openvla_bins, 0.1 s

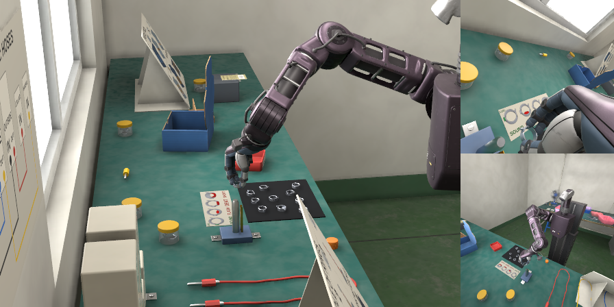R 18 62 1708, 3 93 37, -57 -28 77, 15, tips 13 24 105, 20 52 106, 5 51 105, -8 35 49, -18 34 45. Base. Camera 819, -2 -93 -37

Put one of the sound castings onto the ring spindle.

127 129 125 128 131 128 0 128 128 128 128 128 128 128 128 128 128 128 128 128 128 128 128 128 128
